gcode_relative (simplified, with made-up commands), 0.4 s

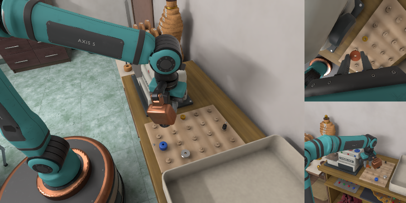R 543 -252 74, 6 5 -100, 61 -79 0, 32. Camera 300 -634 530, 32 67 -67, 87 -49 -8

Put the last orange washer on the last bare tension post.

G91 G1 X4.9 Y12.3 Z52.3 A0.1 B0.1 C15.4 S0.0
